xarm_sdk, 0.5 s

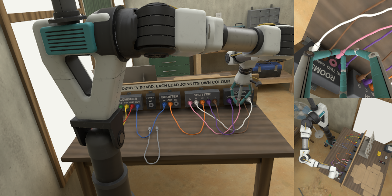R 653 -474 65, 24 8 -97, -32 95 0, 10, tips 0 -15 199, 8 6 198, -7 5 198. Base. Camera -497 -338 616, 87 29 -40, 27 -96 -11
arm.set_servo_cartesian([653.0, -473.9, 65.1, 179.9, 14.9, -161.1])
arm.set_gripper_position(48)
arm.move_thumb(0.0, -14.6, 198.6)
arm.move_index(8.4, 6.5, 197.9)
arm.move_middle(-7.1, 5.4, 197.8)
base.move(0.0, 0.0, 0.0)

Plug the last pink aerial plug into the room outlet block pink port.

arm.set_servo_cartesian([658.7, -470.9, 64.5, 180.0, 14.9, -160.9])
arm.set_gripper_position(0)
arm.move_thumb(0.0, 2.4, 192.6)
arm.move_index(3.4, -4.8, 194.0)
arm.move_middle(-5.4, -6.4, 195.0)
base.move(-0.1, 0.0, 0.0)
